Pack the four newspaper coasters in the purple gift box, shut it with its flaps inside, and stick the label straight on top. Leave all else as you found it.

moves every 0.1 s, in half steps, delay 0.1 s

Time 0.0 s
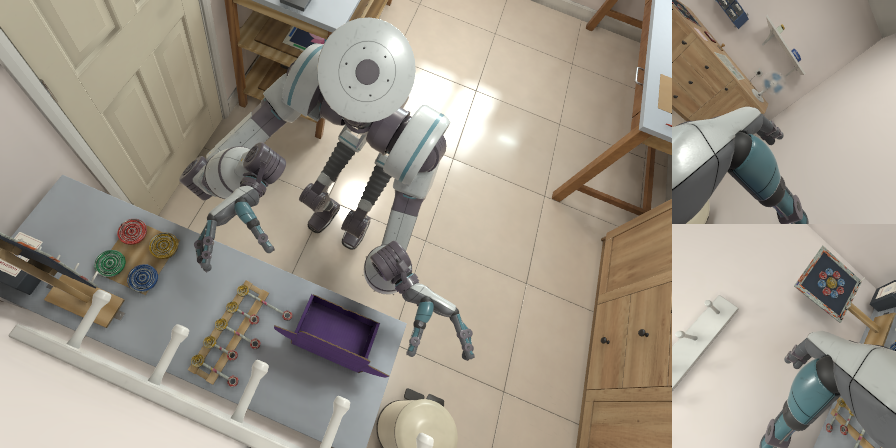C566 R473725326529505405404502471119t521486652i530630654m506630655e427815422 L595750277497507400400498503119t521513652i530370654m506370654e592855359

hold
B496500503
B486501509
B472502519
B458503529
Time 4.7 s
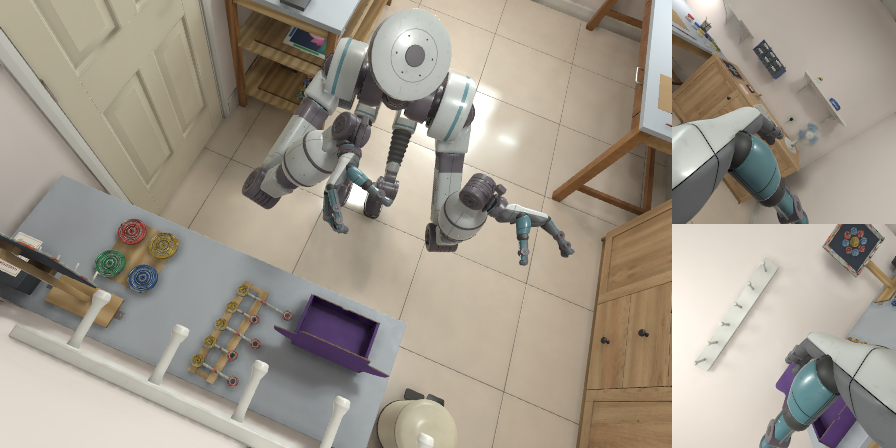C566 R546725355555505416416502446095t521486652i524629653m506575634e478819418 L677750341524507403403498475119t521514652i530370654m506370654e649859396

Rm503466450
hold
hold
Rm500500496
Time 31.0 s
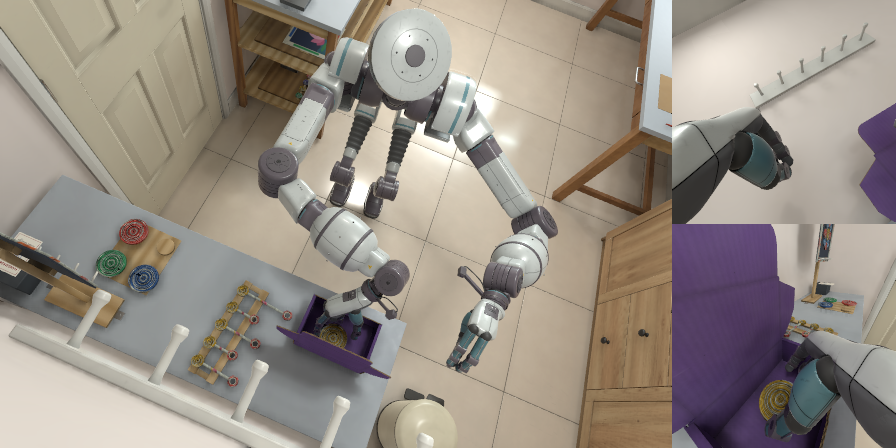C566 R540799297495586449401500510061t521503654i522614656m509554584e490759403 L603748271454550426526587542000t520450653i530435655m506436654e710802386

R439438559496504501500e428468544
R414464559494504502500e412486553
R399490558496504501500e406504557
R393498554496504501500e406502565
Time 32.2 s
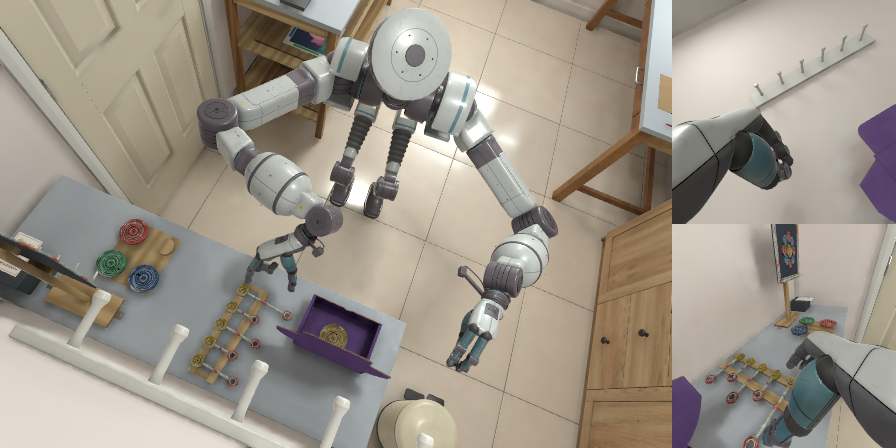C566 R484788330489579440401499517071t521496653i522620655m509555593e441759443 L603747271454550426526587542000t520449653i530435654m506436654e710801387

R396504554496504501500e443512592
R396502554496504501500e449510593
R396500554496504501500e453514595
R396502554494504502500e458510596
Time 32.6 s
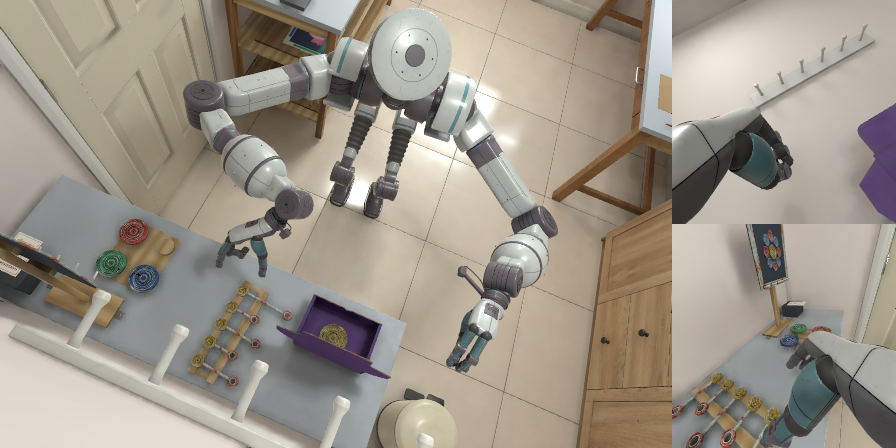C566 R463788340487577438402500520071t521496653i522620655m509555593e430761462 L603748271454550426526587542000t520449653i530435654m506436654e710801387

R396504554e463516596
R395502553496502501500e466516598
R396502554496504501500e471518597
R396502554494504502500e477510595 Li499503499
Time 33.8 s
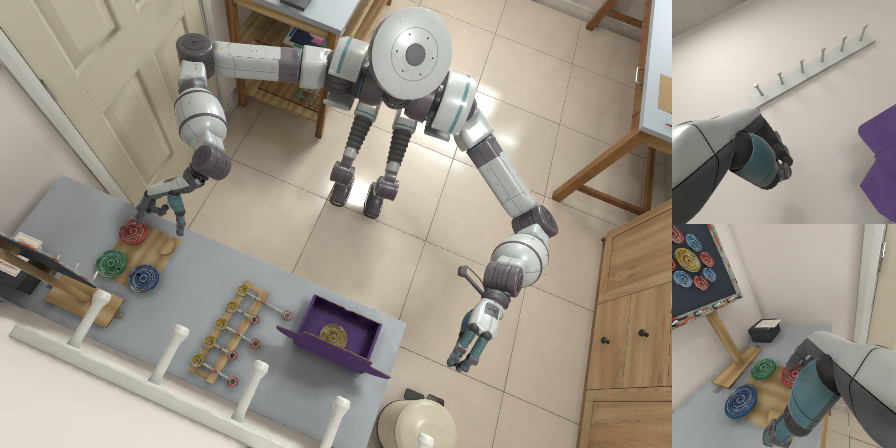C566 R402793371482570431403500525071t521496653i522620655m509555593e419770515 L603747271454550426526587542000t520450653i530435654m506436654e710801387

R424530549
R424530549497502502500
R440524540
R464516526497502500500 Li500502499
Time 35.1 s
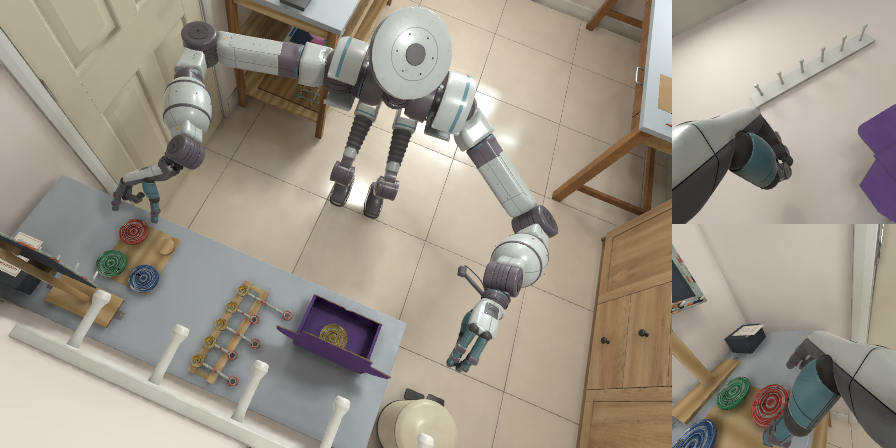C566 R384804379480568430404501528071t521496653i522620655m509555593e419773524 L603747271455550426526587542000t520449653i530435655m506436654e710801387

R493548459t501501500i500499500
R494542470e496498471 Li500503499
R496530483e498498484
R497516492
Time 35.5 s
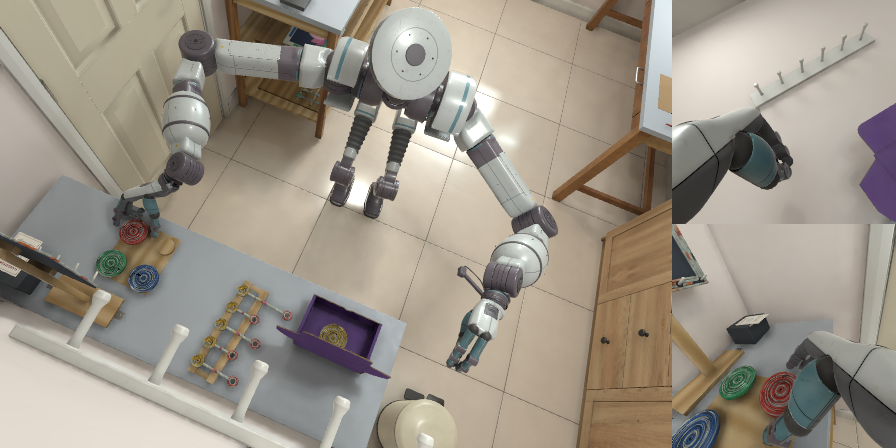C566 R382812373480568430404500528070t522497653i522619655m509555593e419773518 L603748271455550426526587543000t520450653i530435655m506436654e710801386

hold
hold
Rt499504501i500499500
Rt499507501i500495500
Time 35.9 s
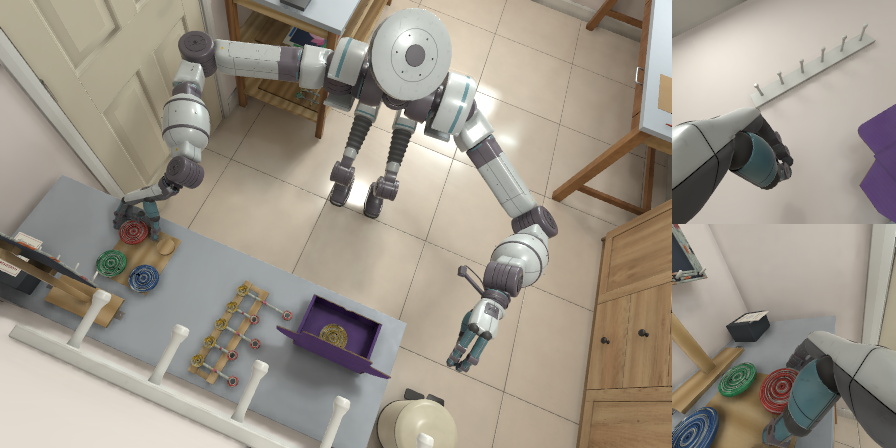C566 R382813372480568430404501528070t522497653i522619655m509555593e419774517 L603747271454550426526587542000t520450653i530435655m506436654e710801386

Rt499507500
Rt499505500i500496500
Rt499504500i500496500
Rt499506500i500496500
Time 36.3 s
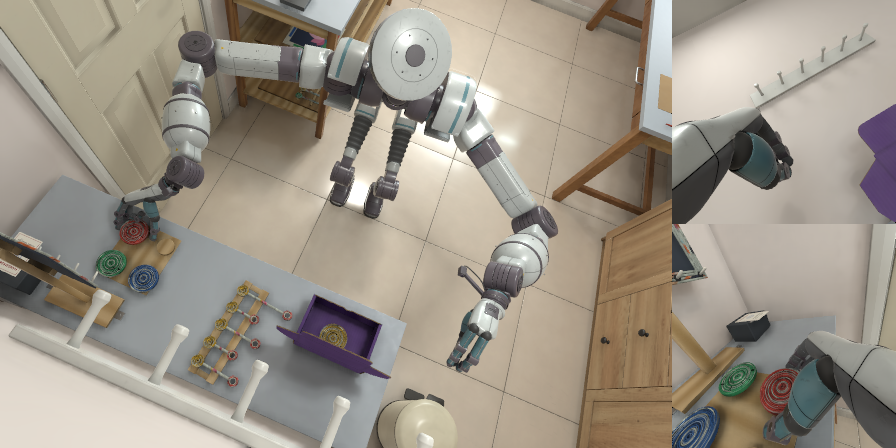C566 R382813372480568430404501528062t523501653i522614655m509555593e419774517 L603748271455550426526587542000t520450653i530435655m506436654e710801386

Ri500496500
Rt498506500i499496500
Rt498506500i499496500
Ri500496500
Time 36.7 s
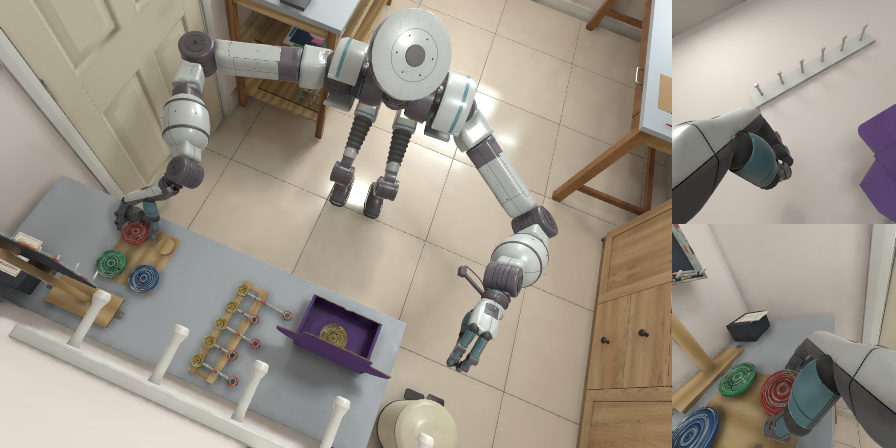C566 R382813372480568430404501528056t523505653i521609655m509555593e419774517 L603748271454550426526587542000t520450653i530435655m506436654e710801386

Rt498501500i501500500
Rt499505500i501497500m500500498
Rt499508500i501493500m500499496
hold
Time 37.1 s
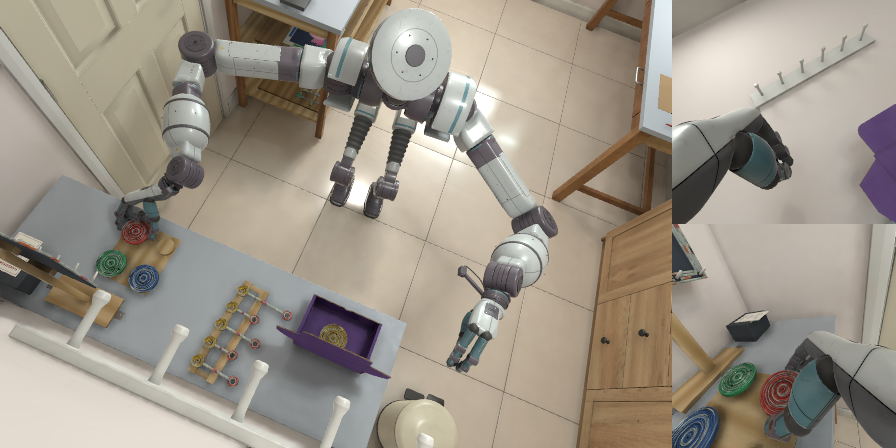C566 R382813372480568430404501528055t523506653i522608655m509555592e419774517 L603748271454550426526587542000t520450653i530435655m506436654e710801386

Rt498510500i500493500m500500496
Ri500493500m500500496
Rm500500496
Rt499510500m500500496
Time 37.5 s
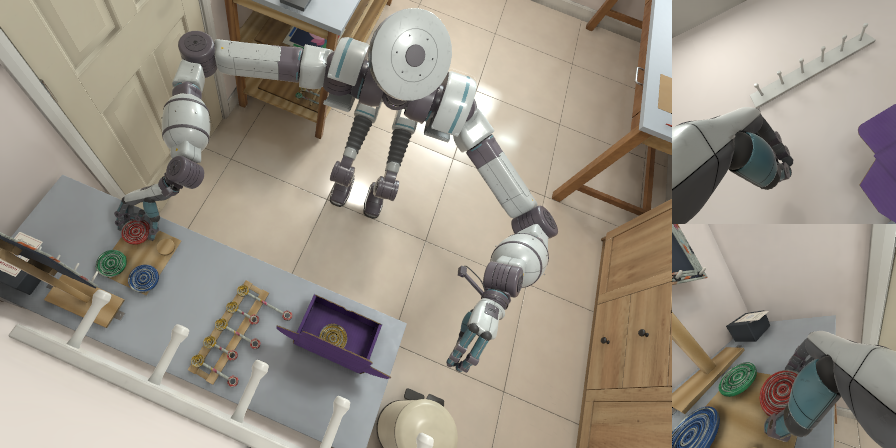C566 R382813372480568430404501528054t523506653i521607654m509554587e419774517 L603748271454550426526587542000t520450653i530435655m506436654e710801386

hold
Rm500500496
R500492500
R501476502m500500497
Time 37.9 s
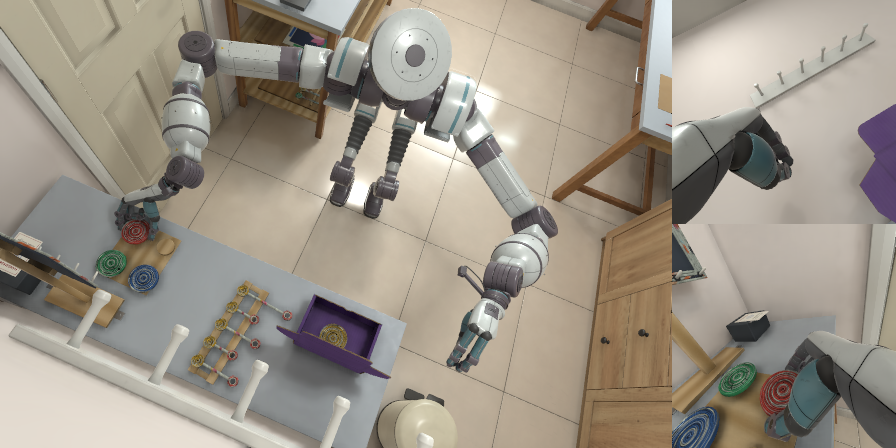C566 R382812372480568430404501528053t522507653i521607654m509554581e419774517 L603748271454550426526587543000t520450653i530435655m506436654e710801386

R510452503m500501498
R522432507
R546426499501498502500
R574436484503498500500
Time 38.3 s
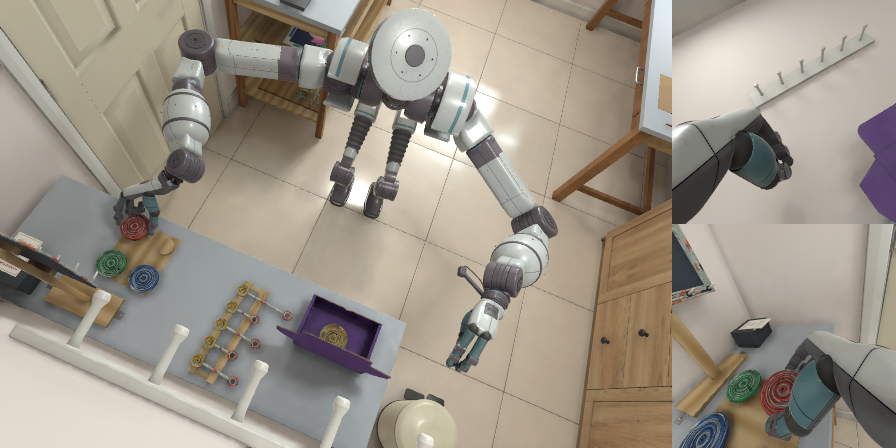C566 R387801373480568430404500527054t522507653i521607654m509555580e419772518 L603747271454550426526587542000t520450653i530435655m506436654e710801386

R596450469504498499500e498482452
R604460460504498499500e499478444
R608466455504496499500
R607474453
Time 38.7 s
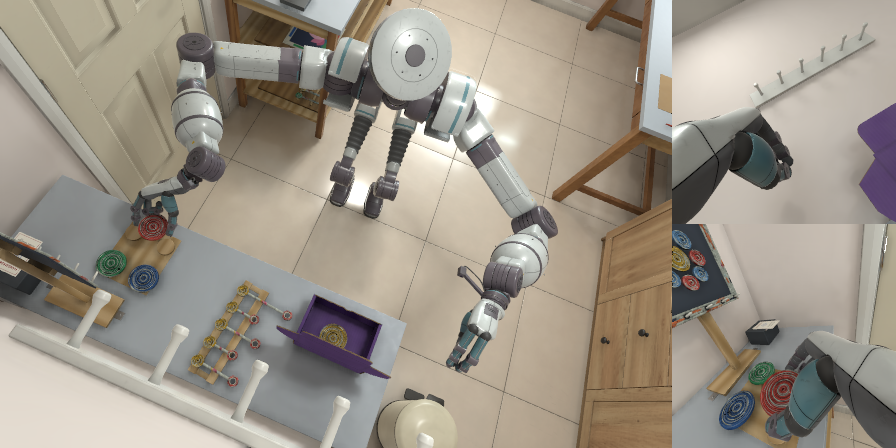C566 R409791366482570431403500525054t522507653i521607654m509555580e419769508 L603747271455550426526587542000t520450653i530435655m506436654e710801387

R606486452504496499500e505486420
R606488449504496499500t501509500m500501499e508482418
R607490446506496498500e512484410
R605492447e517482407
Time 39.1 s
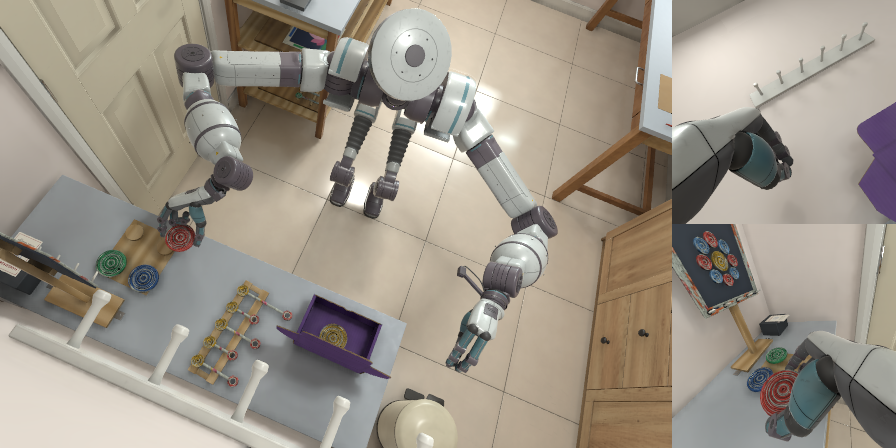C566 R431789356484572433403500523054t522507653i521607654m509556579e421766491 L603747271455550426526587542000t520450653i530435655m506436654e709801386

R605498447504496499500e520486407
R605498447504496499500e524484407
R604500446506496498500e531484402
R604498446e535486401
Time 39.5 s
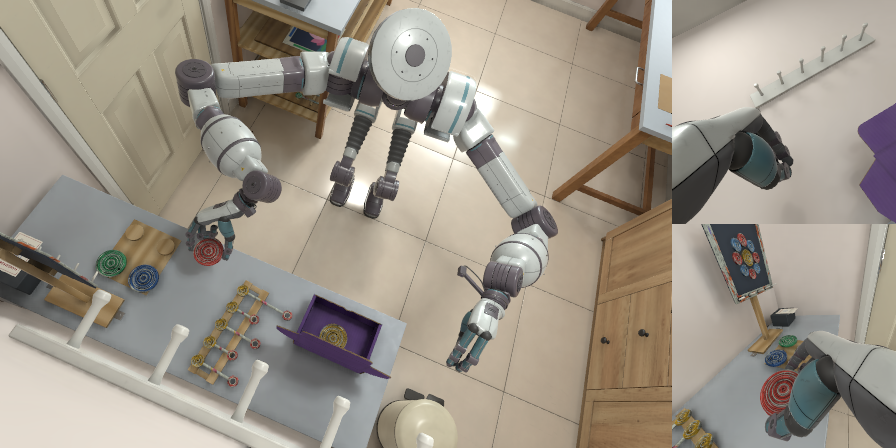C566 R452789346485574435402499521054t522507653i521607654m509556579e426763473 L603748271455550426526587543000t520450653i530435655m506436654e710801386

R604498446504496499500e539488403
R604498446504496499500e543486405
R604496446504496499500e547486407
R605498447503496498500e555492404
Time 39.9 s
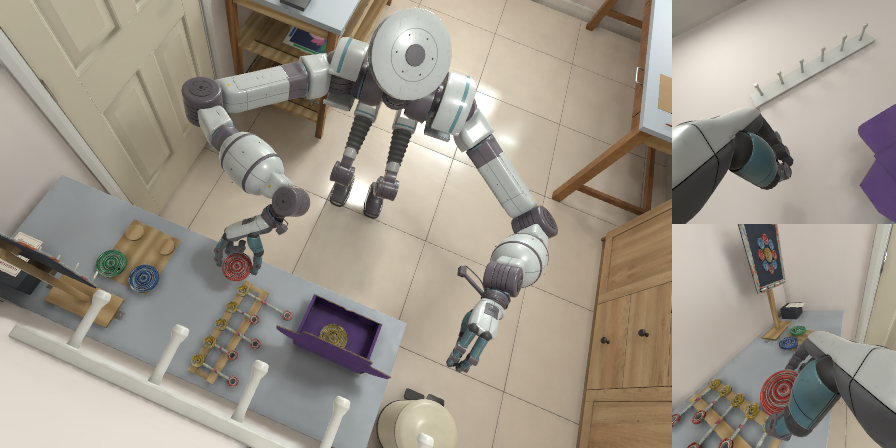C566 R471788336487576436402499519054t522507653i521607654m509556579e435760453 L603748271455550426526587543000t520450653i530435655m506436654e710801387

R604498446503496498500e559494407
R604498446504496499500t502508500e562488411
R605498447e568488412
R605496447502496499500e570488418
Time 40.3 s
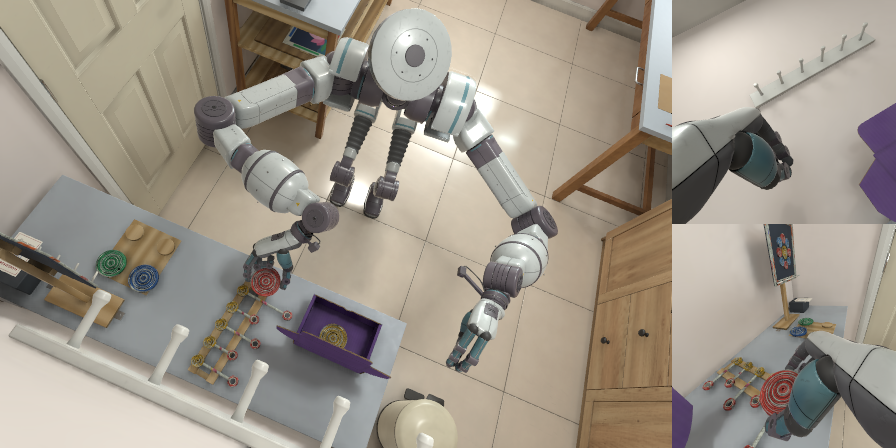C566 R492788326489578438401499517054t524507653i521607654m509556579e447758435 L603747271455550426526587542000t520450653i530435655m506436654e710801386

R604498446503496498500e574492421
R602498447504496499500e579496421
R604498446504496499500e583494426
R604500446e587496428
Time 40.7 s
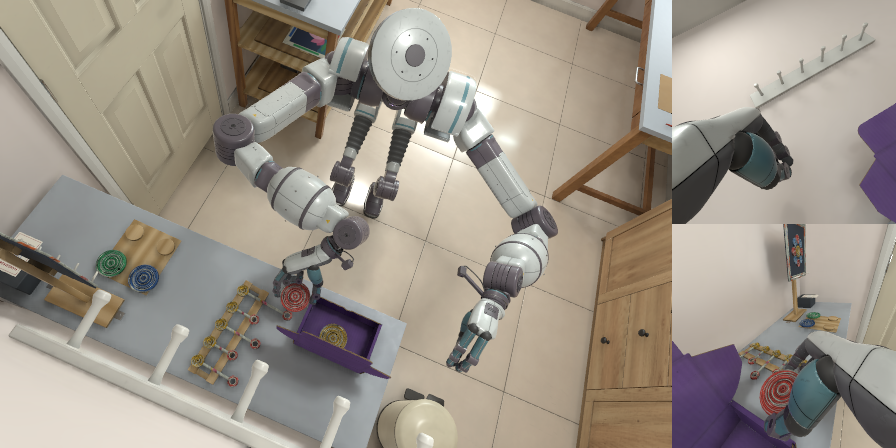C566 R516788314491580440401500514054t524507653i521607654m509556579e463757420 L603748271455550426526587543000t520450653i530435655m506436654e710801387

R602498447502498499500e588494434
R599508449504496499500e587500440
R592508449e585500447
R584520452503496498500e581510452
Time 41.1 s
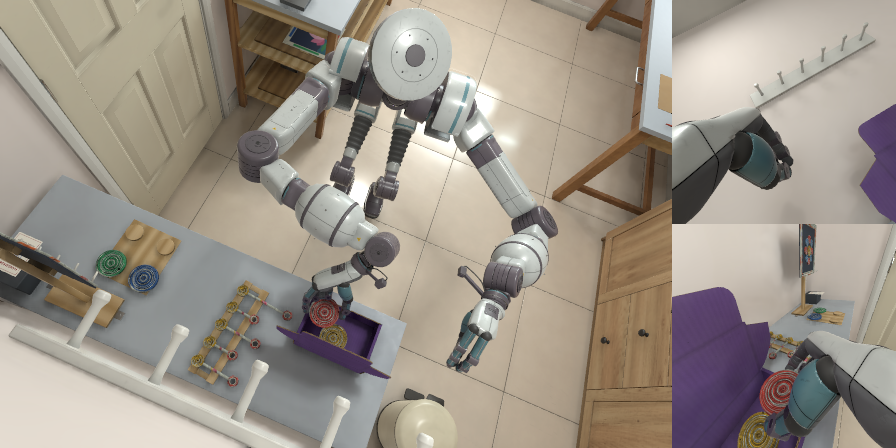C566 R533788305492581442401500513054t524507653i521607654m509556579e482756407 L603747271455550426526587542000t520450653i530435655m506436654e710801386

R564520462502496499500t499508500e562508466
R537510476
R513506493
hold
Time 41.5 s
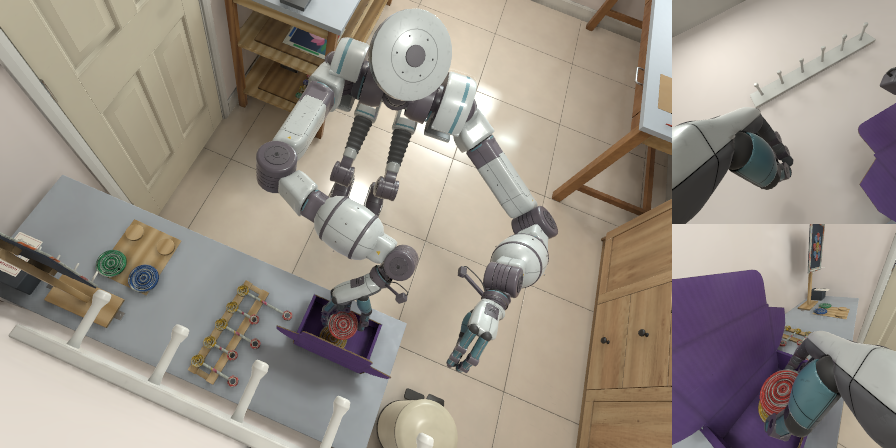C566 R542791300493582443401500512054t523507653i521607654m509556579e491757403 L603748271455550426526587543000t520450653i530435655m506436654e710801386

hold
hold
hold
R495530489
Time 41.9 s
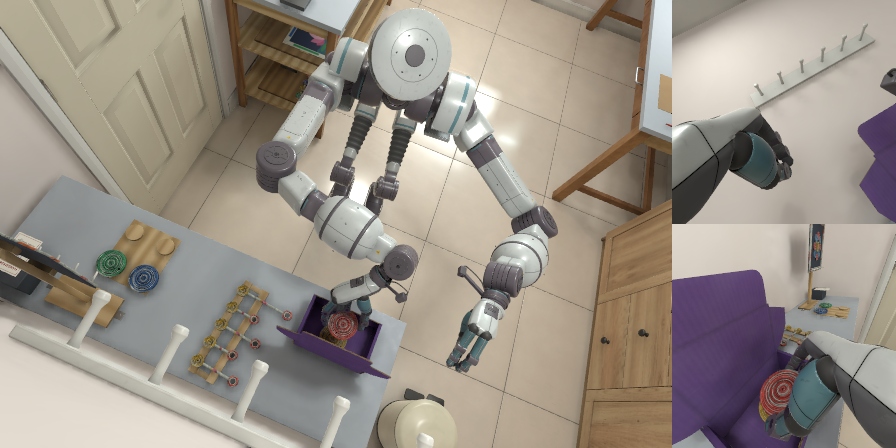C566 R542791300493582443401500511054t523507653i521607654m509556579e490757403 L603748271455550426526587543000t520450653i530435655m506436654e710801386

R488558477
R485580472e504542492
R486572473e505532494
R493554483500500500500
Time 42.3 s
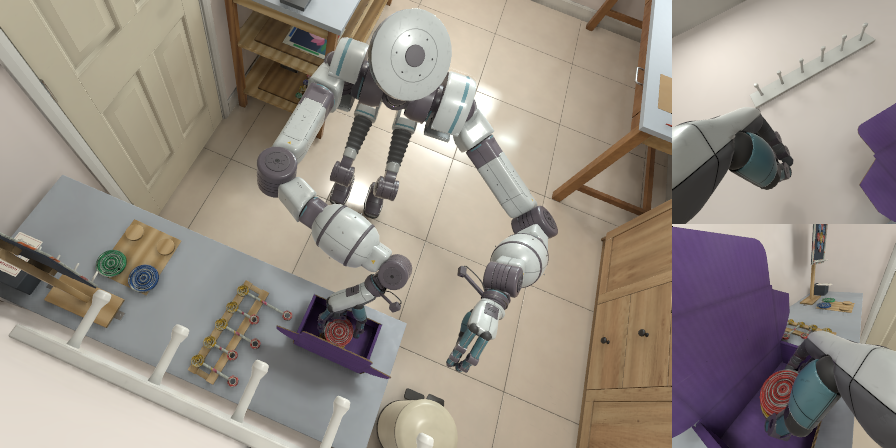C566 R540805295493582443401500511054t523507653i521607654m509556579e491764402 L603748270455550426526587543000t520450653i530435655m506436654e710801386

R496534491
R498528497
R498526497t500506500i500494500
R499518498t500502500i500498500
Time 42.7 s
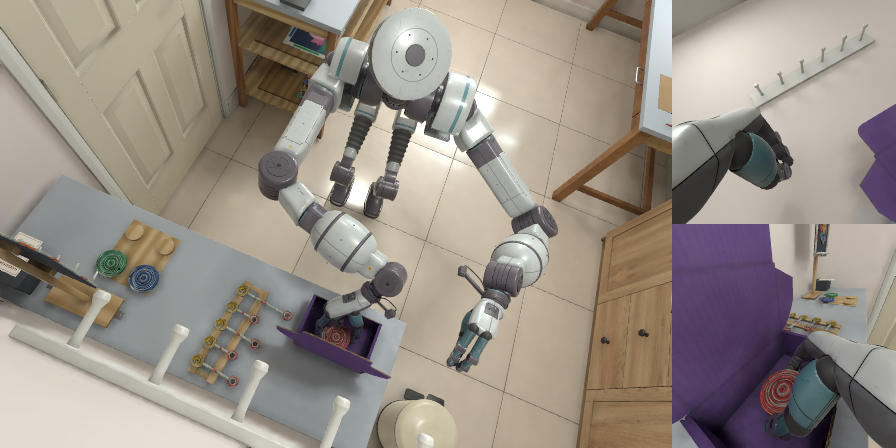C566 R539811293493582443401500511054t523507653i521608654m509556579e491768401 L603748271455550426526587542000t520450653i530435655m506436654e710801387

Rt500499500i500501500
R500504500
Rt500499500i500501500
Rt500499500i500501500
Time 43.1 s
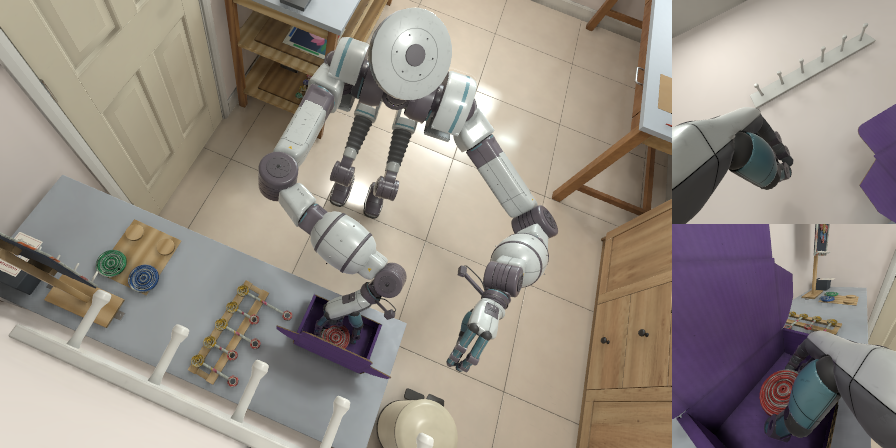C566 R539811293493582443401500511056t523506653i522609654m509556579e491768401 L603747271455550426526587542000t520450653i530435655m506436654e710801387

Rt500497500i499503500
Rt500494500i500507500m500499504
Rt499492500i500511500m500498508
Rm500498509
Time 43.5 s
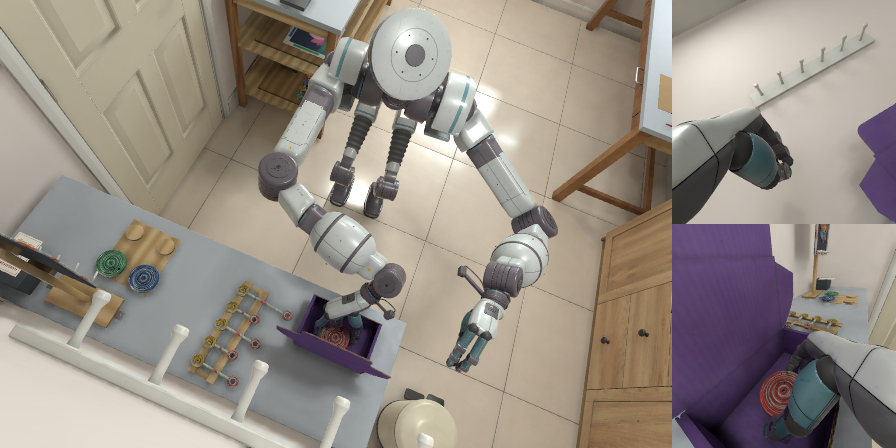C566 R539812293493582443401500511068t522498653i521619654m509554585e491769401 L603748271455550426526587543000t520450653i530435655m506436654e710801387

Rt499498500i500502500m500500508
Rm500500506
Ri500498500
Ri500499500m500500502
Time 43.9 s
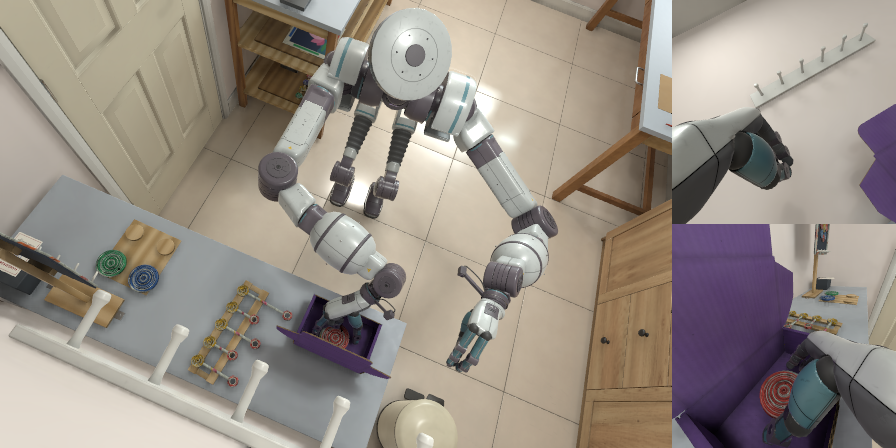C566 R539812293493582443401500511068t522498653i522618654m509554592e491769401 L603748271455550426526587542000t520450653i530435655m506436654e710801387

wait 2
R502472503e502482499
R503442508t500499500e500464503
R509412523i500501500e496452505
R508406536e487450512
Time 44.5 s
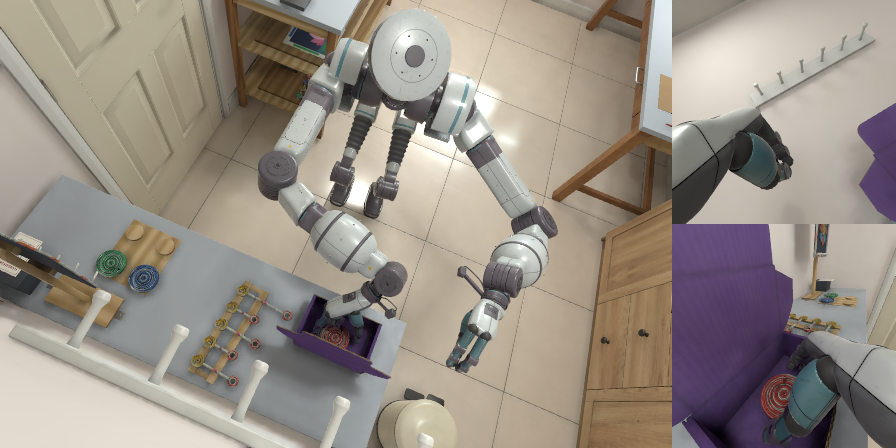C566 R540805294493582443401500512069t522497653i522618654m509554592e491763402 L603748270454550426526587543000t520450653i530435655m506436654e710801386

R482418550500498500500t500499500i500501500e459460525
R446436556497494500500i500501500e425468543
R409460555497492500500e400484559
R393480549494492499500e392496569
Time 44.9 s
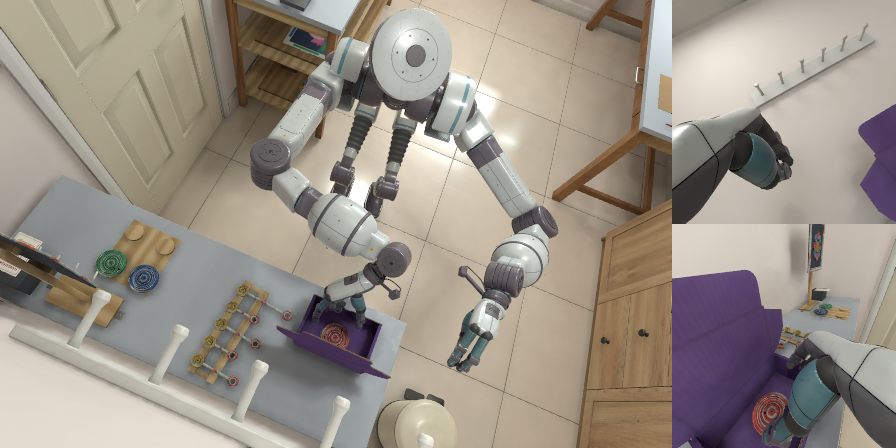C566 R534789304495581441400500509071t522496653i521620654m509554592e478756409 L603748271454550426526587543000t520450653i530435655m506436654e710801386

R384496544496492498500e393504577
R385500538494492499500e397502583
R385502538496492501500e404506586
R385504538496492501500e409512589
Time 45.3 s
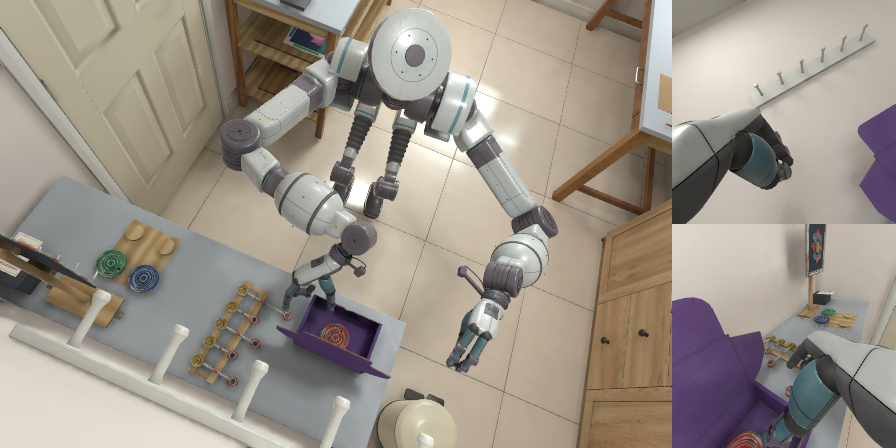C566 R509788313499578438400501502071t522496653i521620654m509554592e457757425 L603748271454550426526587542000t520450653i530435655m506436654e710801387

R385502538497492500500e414514593
R384502536496492498500e421514596
R386502537494492499500e426516599
R385502535494492499500e433518599
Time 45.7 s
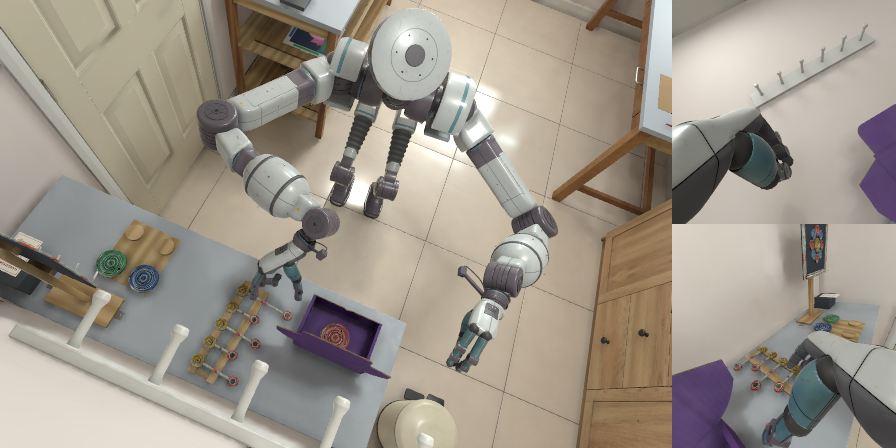C566 R485788320503576435400501497071t522496653i521620654m509554592e440760444 L603748271454550426526587542000t520450653i530435655m506436654e710801387

R386504537496492501500e440518599
R384504536496492501500e446520600
R385502538494492499500e451518604
R385502538494492499500e457518602
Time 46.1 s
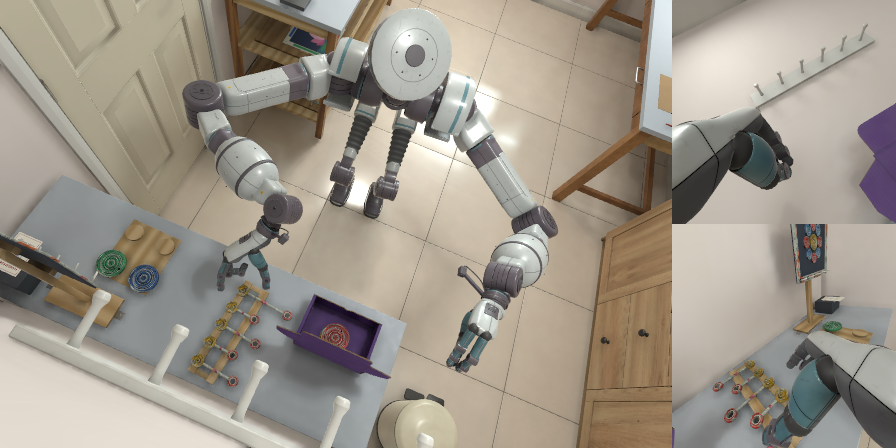C566 R465789326506575434400501491071t522496653i521620654m509554592e429764464 L603748271454550426526587542000t520450653i530435655m506436654e710801386

R385502538494492499500e465514596
R385506535494492499500e470516595
R385508535494492499500e474516595
R387510534494492499500e480516588
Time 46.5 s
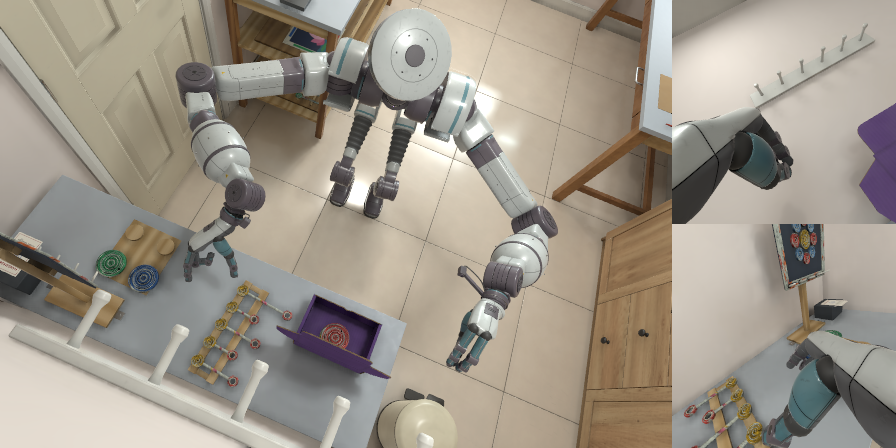C566 R442789333511572432401501486071t522496653i521620654m509554592e422767483 L603747271454550426526587542000t520450653i530435655m506436654e710801386

R393514532494494499500e485518575
R399514528496494501500e490514561
R405520526e493512552
R409518523496496501500e495508548
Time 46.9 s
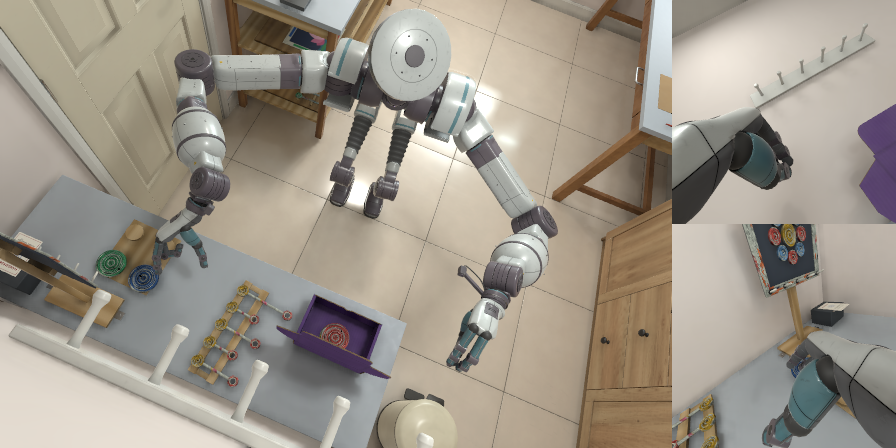C566 R421792339514570430402501481071t522496653i521620654m509554592e420769496 L603748271454550426526587543000t520450653i530435655m506436654e710801386

R408526526e496510542
R407528525497496500500e497510537
R407528522497496500500e498510531
R414526520e499508526
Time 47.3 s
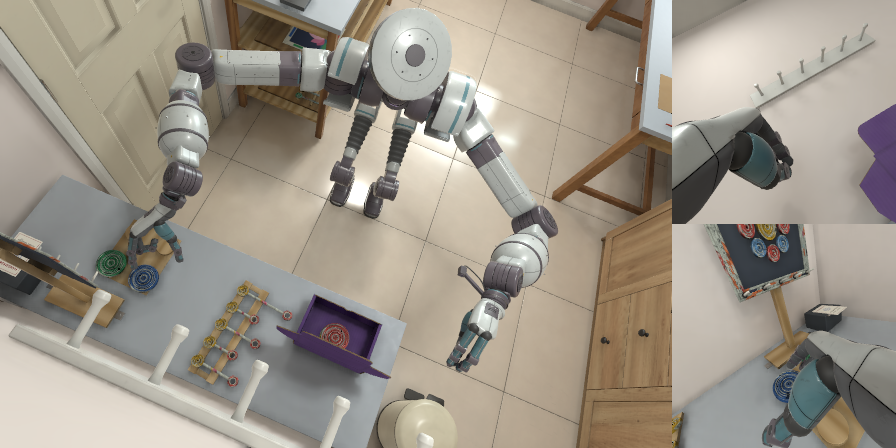C566 R402797344516569430402500478071t522496653i521620654m509554592e419771503 L603748271454550426526587542000t520450653i530435655m506436654e710801386

R442516515
R473506507498500501500
R494502502
hold
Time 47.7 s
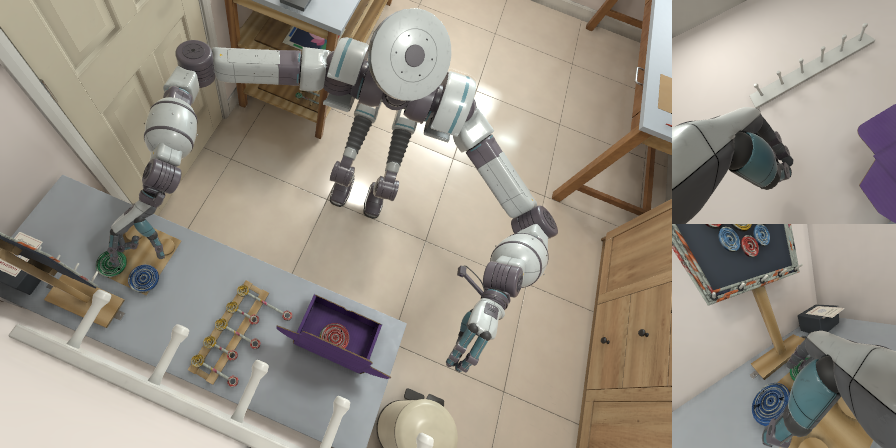C566 R392800346517568429403500477071t522496653i521620654m509554592e419772506 L603747271455550426526587542000t520450653i530435655m506436654e710801386

hold
hold
R506520481
R510540463
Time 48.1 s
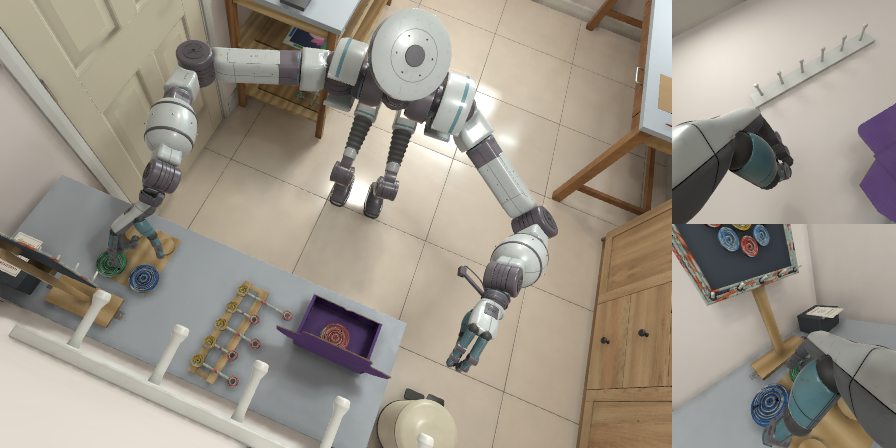C566 R392801345516568429403500477071t522496653i521620654m509554592e419772505 L603747271454550426526587542000t520450653i530435655m506436654e710801386

R514554454
R511548457t500501500i500499500
R509540471
R504530482
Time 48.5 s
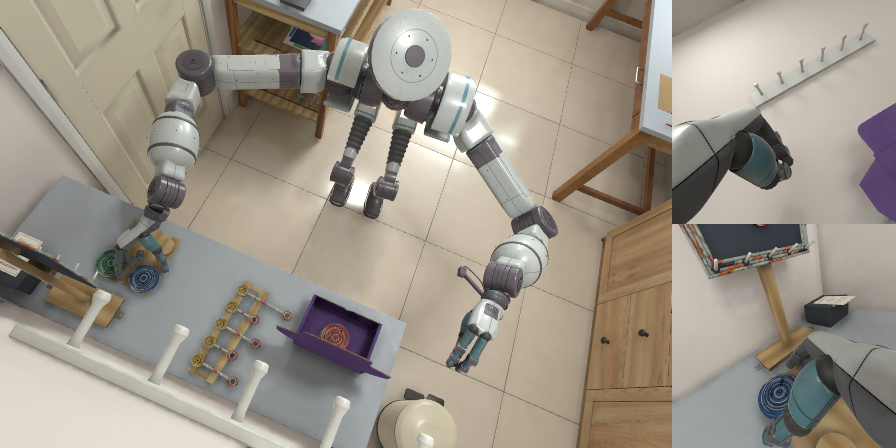C566 R395811337517569429403500477070t522497653i521619654m509554592e420775497 L603748271455550426526587543000t520450653i530435655m506436654e710801386

R503518493
R502506496
hold
Rt500503500i500497500
Rt500507500i500493500
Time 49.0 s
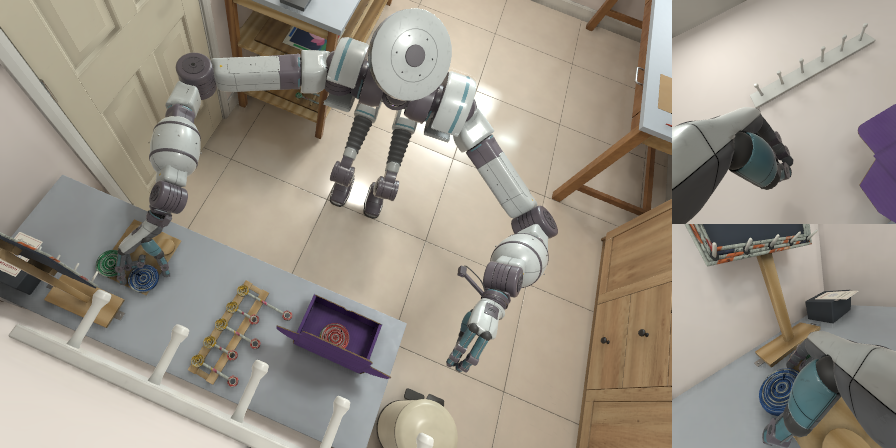C566 R395813336516568429403499477069t522498653i522619654m509554592e420776496 L603748271454550426526587542000t520450653i530435655m506436654e710801386

hold
Rt499506500i499493500
Rt499506500i499492500
Rt500506500
Rt500505500i499492500
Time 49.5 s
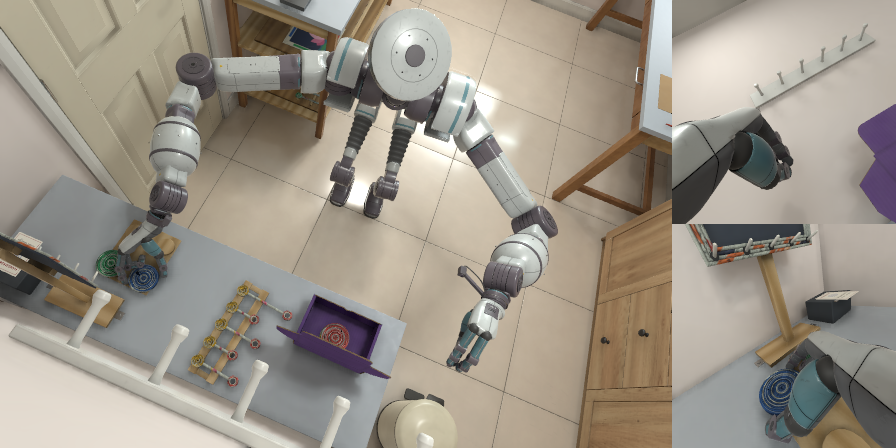C566 R395813336516568429403499477054t521508653i522611654m509554592e420776496 L603748271454550426526587542000t520450653i530435655m506436654e710801386

Rt500501500i500497500
Rt500503500i500494501
Rt500507500i500490501m500500496
hold
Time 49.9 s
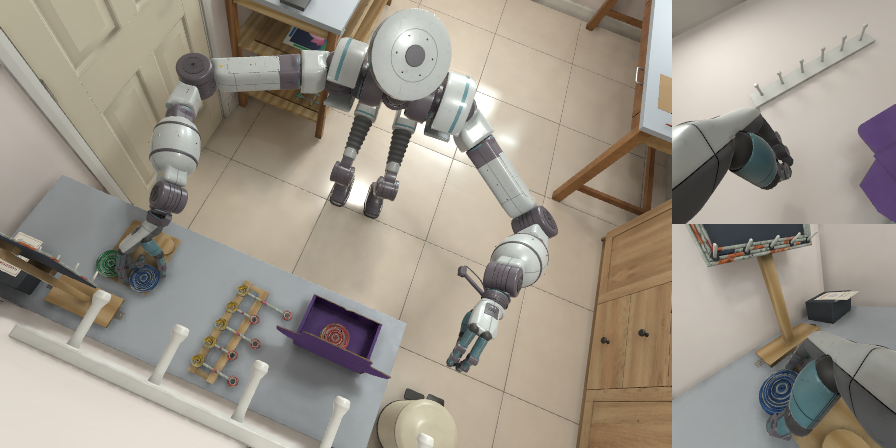C566 R395813336516568429403499477053t521509653i522610654m509554591e420776496 L603747271454550426526587542000t520450653i530435655m506436654e710801386

Ri500490500m500500496
Rt501507500m500500496
Rm500500496
Rm500500496
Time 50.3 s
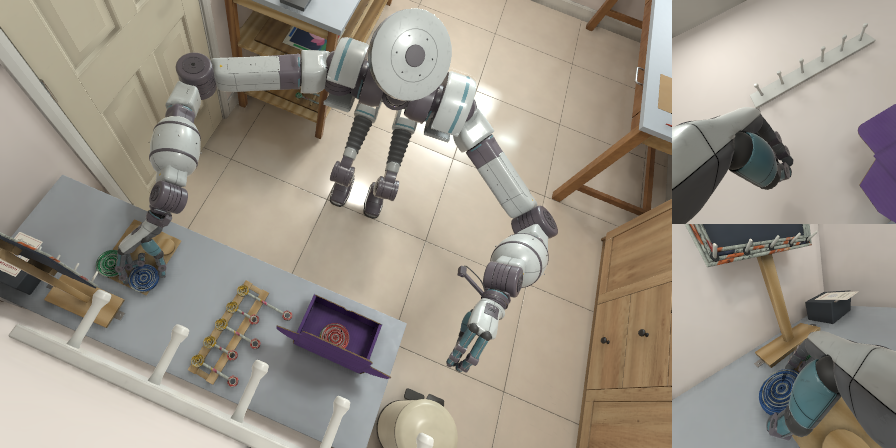C566 R395813336516568429403499477052t521509653i522610654m509554586e420776496 L603748271455550426526587542000t520450653i530435655m506436654e710801386

hold
R502494499m500500496
R503478500
R509454506e499480506
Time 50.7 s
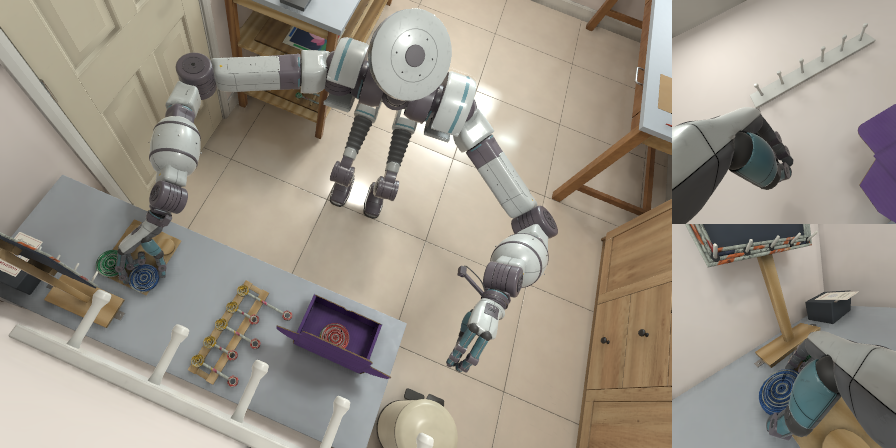C566 R395811336516568429403499477052t521509653i521609654m509554581e420776496 L603748271455550426526587543000t520450653i530435655m506436654e710801386

R521430512m500501498
R548424512
R580438505502502499500
R602452498503504500500e502484489
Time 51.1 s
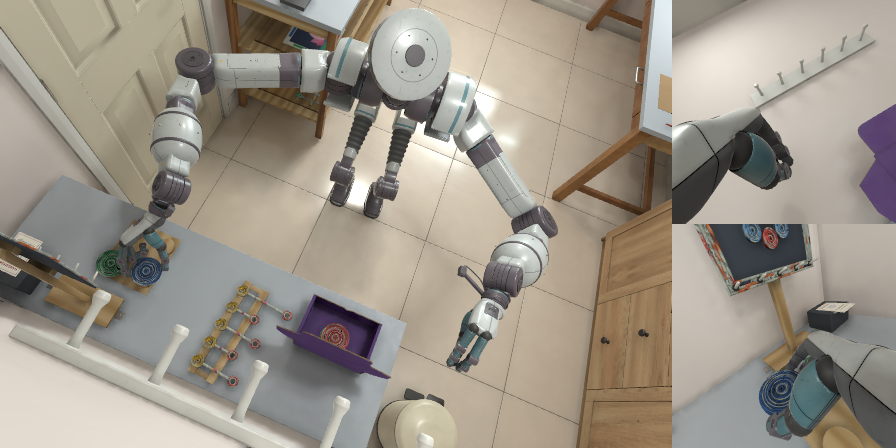C566 R407797338516568429402500478053t521509653i521609654m509555579e420772498 L603747271455550426526587542000t520450653i530435655m506436654e710801386

R612462491504506499500e503484473
R615468489504506499500e504484465
R616476484504506499500e506488454
R614478477503506500500e511484440
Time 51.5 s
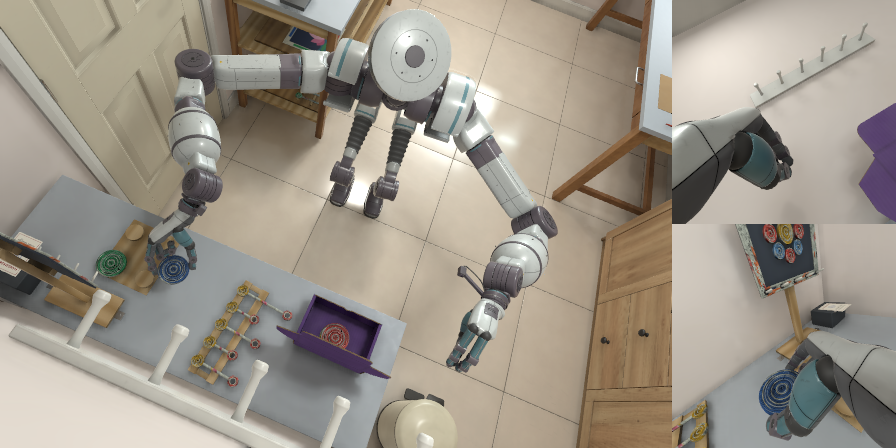C566 R426791337513570429402500482053t521509653i521609654m509555579e421769491 L603748271454550426526587542000t520450653i530435655m506436654e710802386

R616484474504506499500e514484431
R617490468504508499500e519482420
R616496466506508501500e525486408
R616498464506508501500e530486405
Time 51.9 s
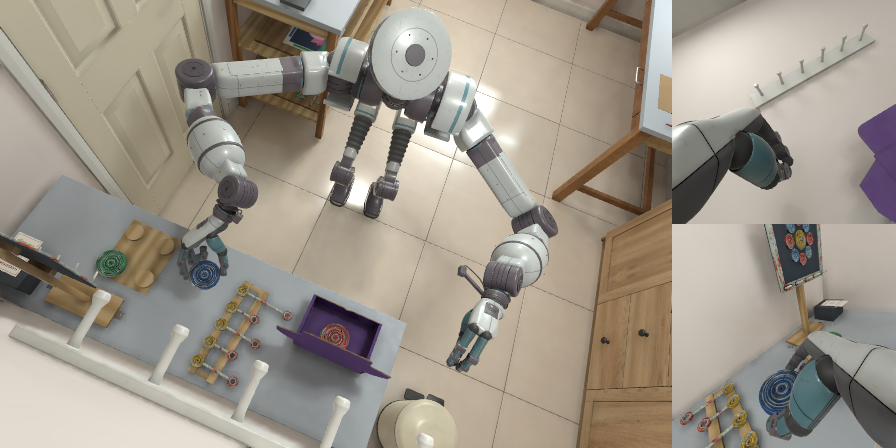C566 R452789331509572431401500488053t521509653i521609654m509555579e424766476 L603748271455550426526587543000t520450653i530435655m506436654e710801387

R614498463506508501500e535484404
R614498463504508499500e541482402
R614498463504508499500t499507501i501491501e547484400
R614496463504508499500e552484401
